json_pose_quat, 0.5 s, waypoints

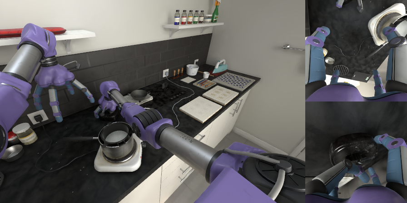R 908 -267 31, 42 0 -91, 91 0 42, 26, tips 0 34 121, 84 0 180, 0 79 179, -84 0 180. L 736 -43 295, 0 0 -100, -38 -93 0, 195, tips 0 110 179, 110 0 179, 0 -110 179, -110 0 179. Camera 91 -54 639, 66 -50 -55, -60 -80 0
{"right": {"position": [0.908, -0.267, 0.031], "rotation": [0.152, 0.690, 0.691, 0.155], "gripper": 0.026, "thumb": [0.000, 0.034, 0.121], "index": [0.084, 0.000, 0.180], "middle": [0.000, 0.079, 0.179], "ring": [-0.084, 0.000, 0.180]}, "left": {"position": [0.736, -0.043, 0.295], "rotation": [0.000, 0.981, -0.192, 0.001], "gripper": 0.195, "thumb": [0.000, 0.110, 0.179], "index": [0.110, 0.000, 0.179], "middle": [0.000, -0.110, 0.179], "ring": [-0.110, 0.000, 0.179]}}

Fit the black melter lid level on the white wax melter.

{"right": {"position": [0.906, -0.278, 0.055], "rotation": [0.146, 0.663, 0.717, 0.158], "index": [0.077, 0.000, 0.181], "ring": [-0.077, 0.000, 0.180]}}
